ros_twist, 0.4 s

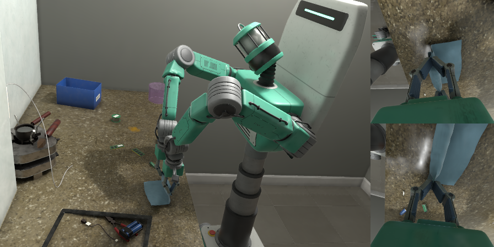R 439 24 61, 0 0 -100, 99 12 0, 3. L 426 144 61, -1 0 -100, 99 11 -1, 3. Base. Camera 721 1218 916, -25 -86 -44, -97 22 13

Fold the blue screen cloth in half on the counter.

right_twist: {linear: {x: 0.019, y: 0.002, z: -0.001}, angular: {x: 0.00, y: 0.00, z: 0.00}}
right_gripper: {position: 0.000}
left_twist: {linear: {x: 0.018, y: 0.003, z: -0.001}, angular: {x: 0.00, y: 0.00, z: 0.00}}
left_gripper: {position: 0.000}
cmd_vel: {linear: {x: -0.001, y: 0.000}, angular: {z: 0.000}}
